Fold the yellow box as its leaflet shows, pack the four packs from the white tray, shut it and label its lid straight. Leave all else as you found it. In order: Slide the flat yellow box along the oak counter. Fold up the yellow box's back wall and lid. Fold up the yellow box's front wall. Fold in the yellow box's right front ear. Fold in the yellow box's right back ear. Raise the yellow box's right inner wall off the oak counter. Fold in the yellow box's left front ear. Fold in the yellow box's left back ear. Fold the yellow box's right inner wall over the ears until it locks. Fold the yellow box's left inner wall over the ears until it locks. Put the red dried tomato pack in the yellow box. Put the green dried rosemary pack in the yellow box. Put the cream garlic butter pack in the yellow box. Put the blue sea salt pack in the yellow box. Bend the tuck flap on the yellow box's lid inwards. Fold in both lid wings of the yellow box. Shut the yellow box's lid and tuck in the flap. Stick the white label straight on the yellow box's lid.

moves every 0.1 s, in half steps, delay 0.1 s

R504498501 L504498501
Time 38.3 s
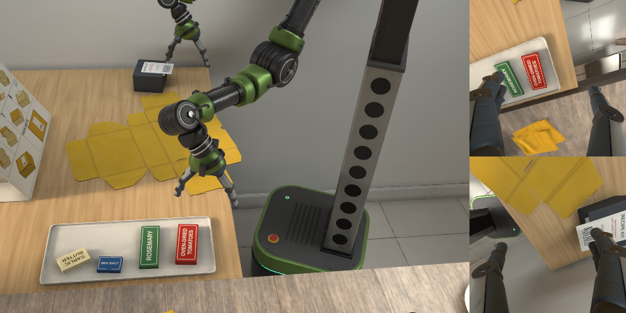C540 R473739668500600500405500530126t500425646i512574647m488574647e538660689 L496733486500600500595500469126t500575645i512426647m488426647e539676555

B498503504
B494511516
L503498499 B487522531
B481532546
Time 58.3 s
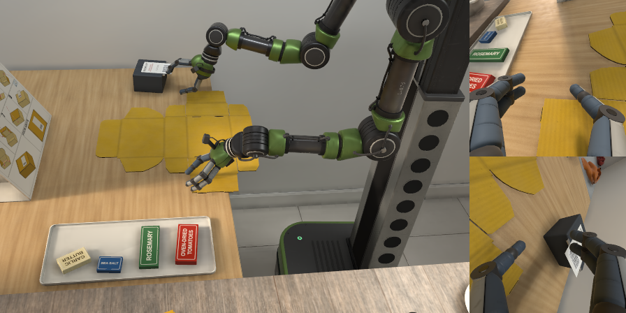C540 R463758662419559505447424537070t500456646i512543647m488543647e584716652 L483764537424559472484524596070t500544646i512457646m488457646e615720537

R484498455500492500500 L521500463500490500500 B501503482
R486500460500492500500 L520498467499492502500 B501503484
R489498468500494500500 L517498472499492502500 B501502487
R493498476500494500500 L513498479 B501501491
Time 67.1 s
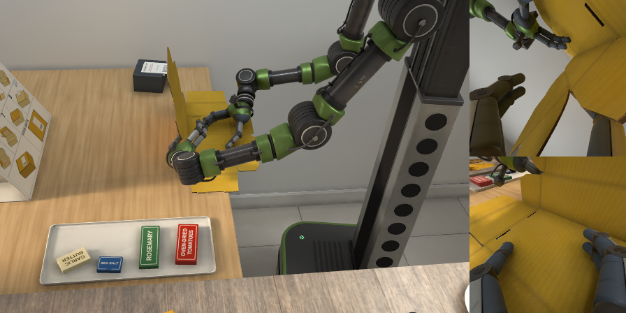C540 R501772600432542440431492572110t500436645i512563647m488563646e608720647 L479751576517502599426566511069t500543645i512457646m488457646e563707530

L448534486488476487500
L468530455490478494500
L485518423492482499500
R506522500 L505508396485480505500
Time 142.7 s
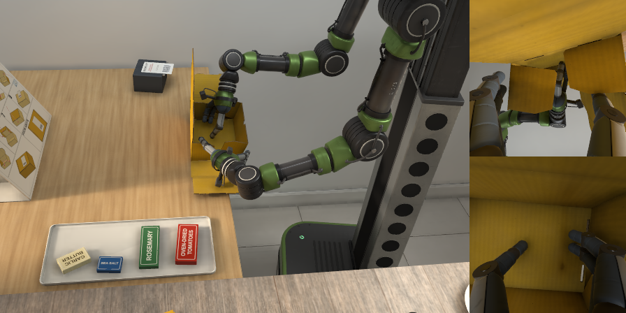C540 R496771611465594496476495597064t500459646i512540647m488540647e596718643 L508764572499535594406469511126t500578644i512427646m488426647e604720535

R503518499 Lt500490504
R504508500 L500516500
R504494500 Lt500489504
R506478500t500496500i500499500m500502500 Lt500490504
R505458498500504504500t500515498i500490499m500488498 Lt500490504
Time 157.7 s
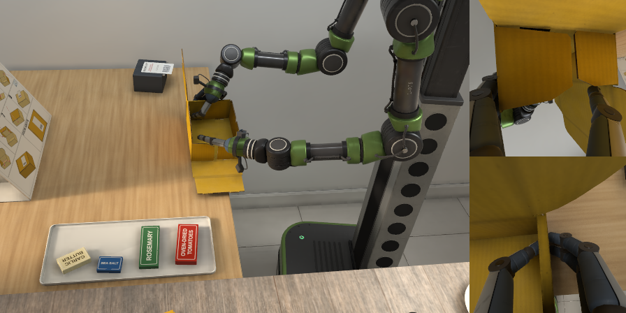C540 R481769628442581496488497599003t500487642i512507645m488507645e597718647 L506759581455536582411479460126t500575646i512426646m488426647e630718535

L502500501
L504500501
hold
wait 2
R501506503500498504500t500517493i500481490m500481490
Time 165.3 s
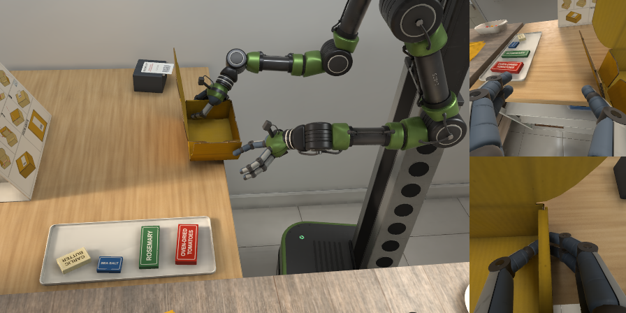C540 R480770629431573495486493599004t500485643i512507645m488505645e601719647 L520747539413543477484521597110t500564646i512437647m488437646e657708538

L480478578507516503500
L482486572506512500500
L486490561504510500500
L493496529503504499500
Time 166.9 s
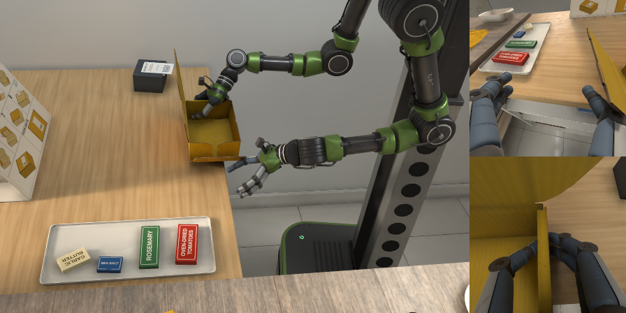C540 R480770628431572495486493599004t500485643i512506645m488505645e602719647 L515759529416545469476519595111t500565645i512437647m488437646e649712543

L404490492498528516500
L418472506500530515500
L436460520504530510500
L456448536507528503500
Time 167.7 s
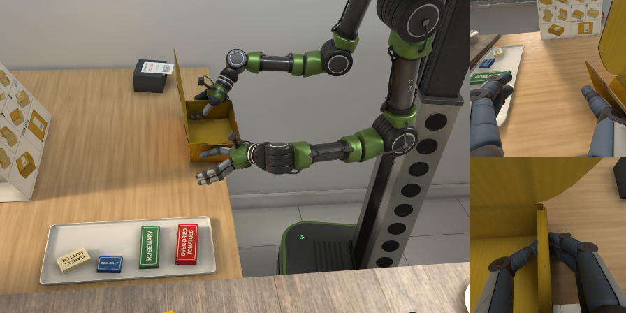C540 R480770628431573495486493599004t500485643i512506645m488505645e602719647 L492748535408539499505513599110t500564646i512437647m488437646e626719540

L483474581519508462500t500495500i500505500m500506500
L488484584520500461500t500499500i500501500m500501500
L494490581519494462500t500495501i500505501m500505501
L498500575521486468500t500487501i500511501m500511501
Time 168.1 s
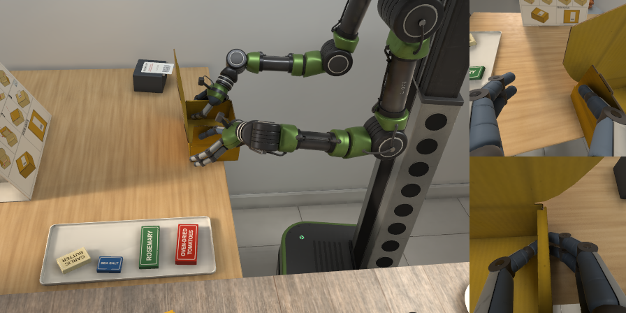C540 R480770628431573496486493599004t500485643i512506645m488505645e602719647 L489743549418557510512499599099t500558646i512442647m488443646e618720537

L502508565523480475500t500479500i500517501m500517501
L505516558524474482500t500478498i500518500m500519500
L507522552525474486500t500482496i500517498m500517498
L507526548522478489500t500510499i500498499m500497499
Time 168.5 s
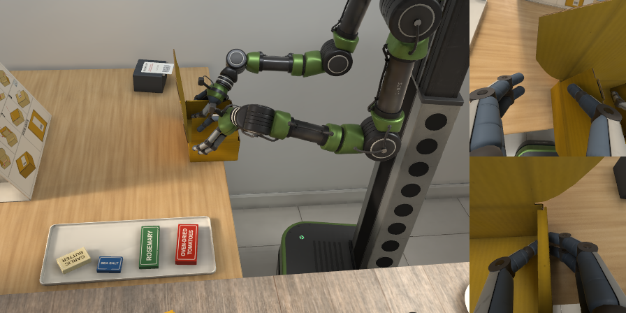C540 R480770628431573496486493599004t500485643i512507645m488505645e602719647 L489745561428569510499485599062t500537646i512457648m488458647e615720536

L503528542518486492500t500512501i500498500m500497500
L500530539513492494500t500514502i500497500
L497530535512498498500t500510501
L497530529509500499500
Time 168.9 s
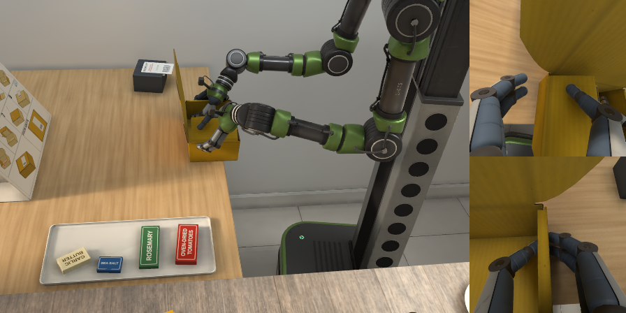C540 R480770628431573496486493599004t500485643i512507645m488505645e602719647 L490749568431571511487473596061t500539645i512460647m488460647e616720536

L497528523t500505500
L496528520504500500500
L497526518504500501500t500501500
L497518512504500501500t500499500
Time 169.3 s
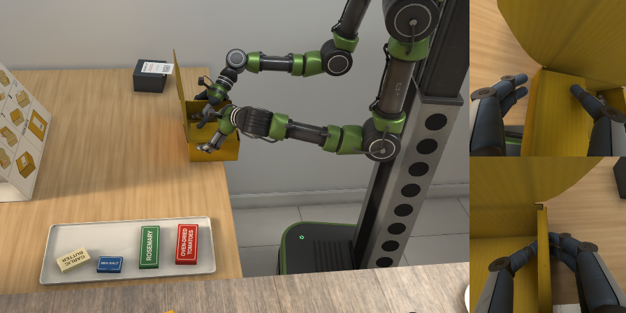C540 R480770628432573496486493599004t500485643i512507645m488505645e602719647 L490754573431571514487469594067t500545645i512461647m488461647e616720536

Lt500498500
Lt500497500
Lt500496500
Lt500496500
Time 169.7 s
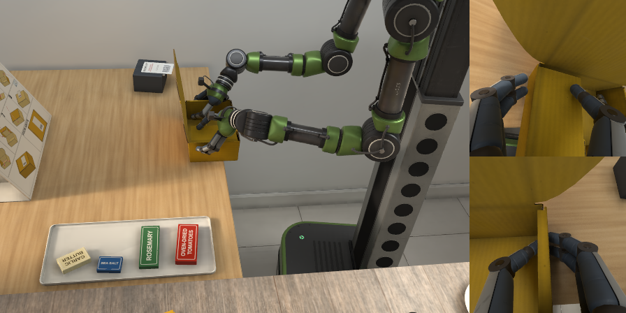C540 R480770628432573496486493599004t500485643i512507645m488505645e602719647 L490756575430570515487467594067t500545645i512461647m488461647e616720536

Lt500496500
Lt500496500
Lt500496500
hold
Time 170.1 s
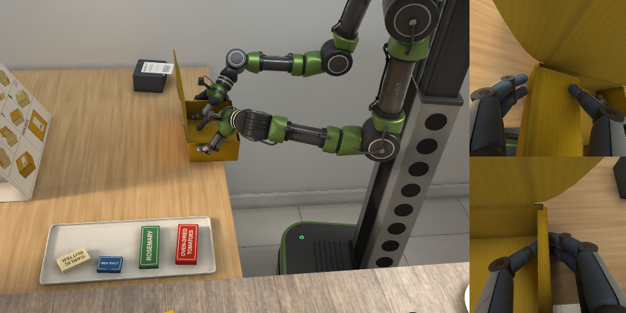C540 R480770628432573496486493599004t500485643i512507645m488505645e602719647 L490756575430570515487467594064t500542645i512461647m488461647e615720536

Lt500497500
hold
hold
hold
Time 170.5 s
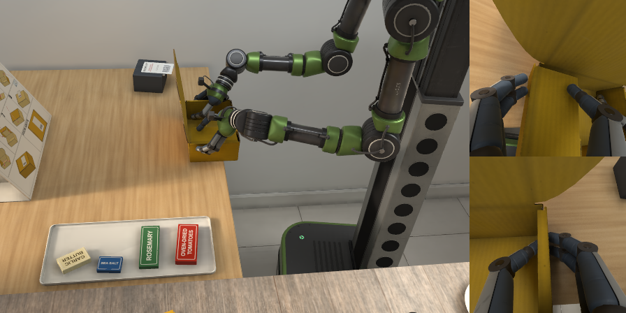C540 R480770628432573496486493599004t500485643i512507645m488505645e601719647 L490756575430570515487467594062t500539645i512461647m488461647e615720536

L496510500495502496500t500496500i500504500m500504500
L488518502491502494500t500487498i500509499m500509499
L487522501488504493500t500475494i500519497m500519497
L487524501486504492500t500469489i500524494m500525494
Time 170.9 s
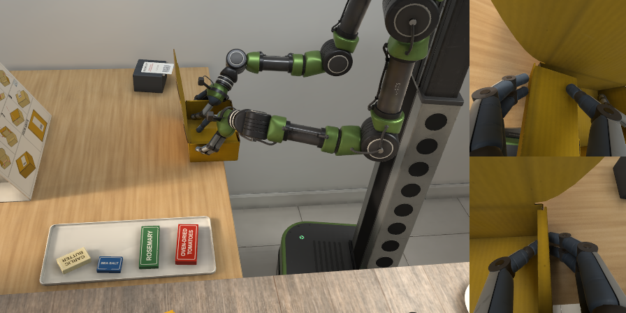C540 R480770628431573496486493599004t500485643i512507645m488505645e601719647 L489757575432571514488469594055t500536645i512464646m488463647e614720536

L491524501487504490500t500480493i500516496m500519496
R501514498499498513500 L495524502485502488500t500484495i500519495m500524494
L496526505485502488500t500493500i500515497m500520496
L498530506485502488500t500495500i500508499m500512498
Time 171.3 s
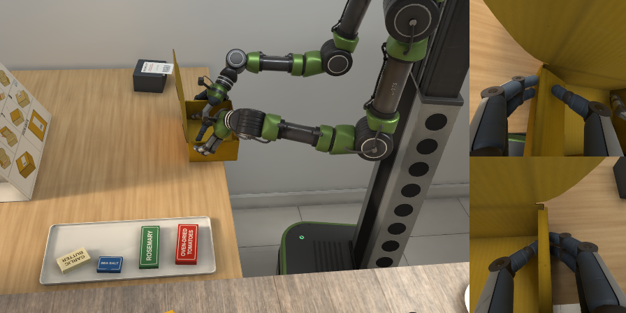C540 R480770628432573496487493599004t500485643i512507645m488506645e601719647 L487760573435576509488478597019t500514639i512479643m488476644e610720537

L498532506487502489500t500501501i500502501m500505500
L499532504487502490500t500506503i500498502m500501501
L499526502488502493500t500509503i500497501m500499501
L500520500488500493500t500508503i500496501m500497501
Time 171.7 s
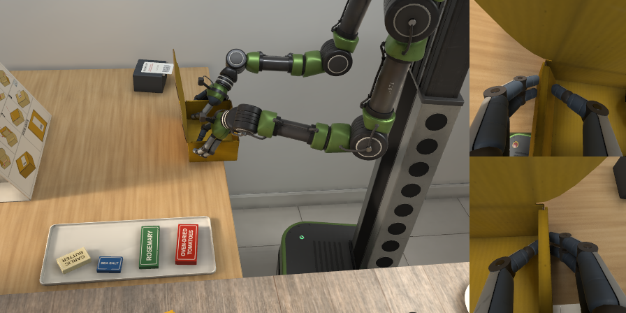C540 R480770629432573496486493599004t500485643i512507645m488506645e601719647 L487764573440580502488488599019t500515641i512479644m488478645e607720537

L498518499490500494500t500503502i500500501m500500501
L497516497491500496500i500500501
L497516497490500498500t500504501i500498501m500499501
L499516497490500498500t500503501i500502501m500502501
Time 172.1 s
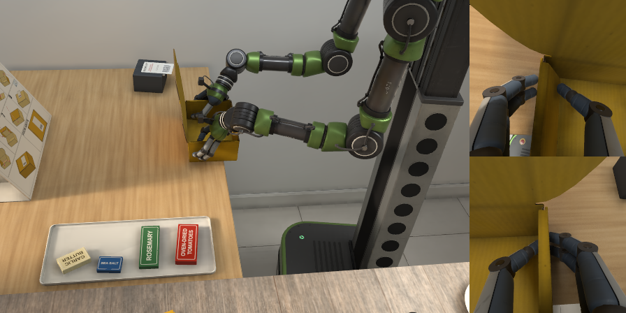C540 R480770629432573496486493599004t500485643i512507645m488506645e602719647 L487767573443582497488495599029t500523644i512477646m488476646e605720538

L498512499494500500500i500504501m500504501
Lt500501500m500505500
L499502497502500501500i500505500m500506500
Li500506500m500506500
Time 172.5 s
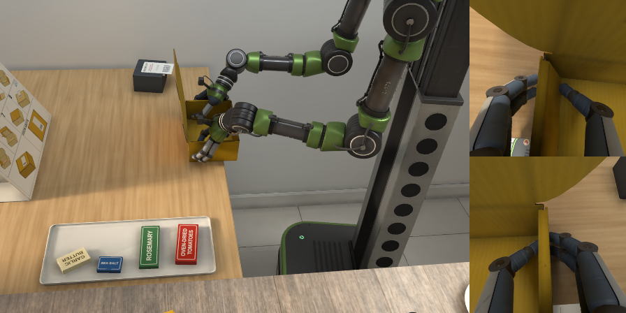C540 R480770629431573496486493599004t500485643i512507645m488506645e602719647 L487769573443582493488500599030t500527645i512479647m488479647e604720538

Lt500494498i500505498m500504498
L501500498502500501500t500481494i500512495m500512495
L501500498504500500500t500470488i500520491m500520491
L501498498506500500500t500472487i500522490m500522490
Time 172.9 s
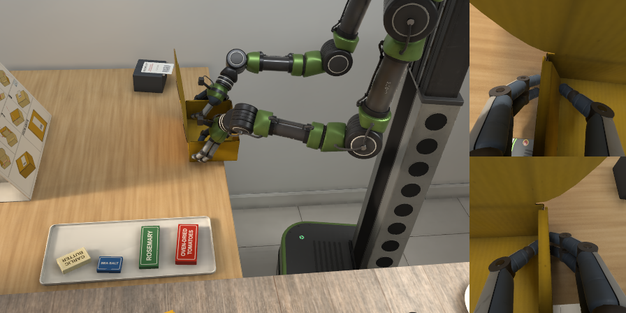C540 R480770628431573496486493599004t500485643i512507645m488506645e602719647 L487769572443582494488498599024t500524644i512483646m488483646e605720538

L500498500508500501500t500474488i500523490m500523490
R501516498 L500498500510500502500i500523490m500523490
L501496503512500503500t500483493i500522491m500522491
L501496503512500503500i500521491m500522491
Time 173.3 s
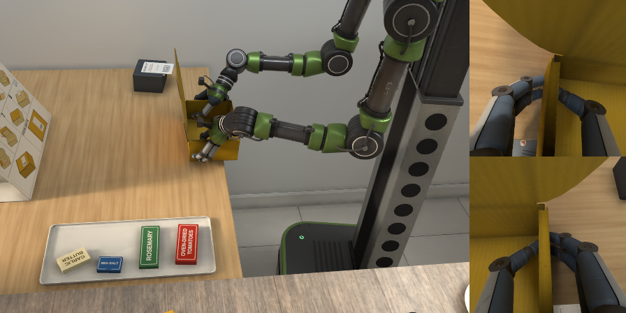C540 R480770629431572495486493599004t500485643i512507645m488506645e602719647 L487769571442582498487494599004t500509639i512489644m488488644e605720538

L501496503508502501500m500522490
L501498503503502499500
L501500503494500498500
L501502503486500499500
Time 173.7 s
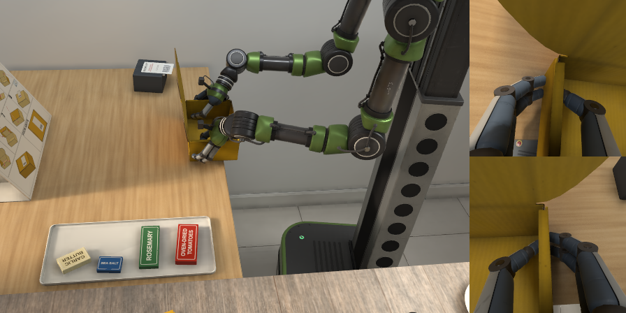C540 R480770629431572495486493599004t500485643i512507645m488506645e602719647 L487769570442581501488490599004t500511641i512490645m488489645e606720537

L499504502479500498500
L500506500479500498500
L500504500486500499500t500487494i500518491m500518491
L500504500492500499500t500486493
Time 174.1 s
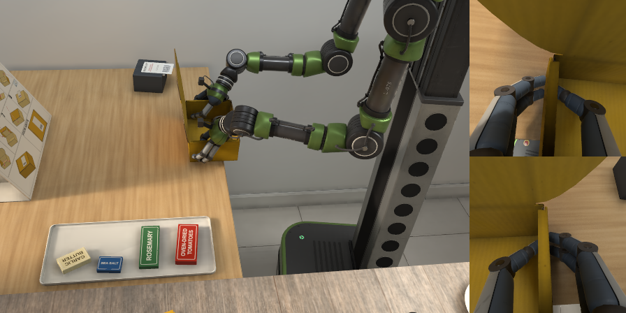C540 R480770628431572496486493599004t500485643i512507645m488506645e602719647 L487770570443582493488500599003t500511641i512490645m488490644e605720538

Lt500484493i500520490m500519491
Lt500482492i500522489m500521490
hold
Lt500484493i500519491m500518491
L499506502502500505500t500489496i500515493m500514493
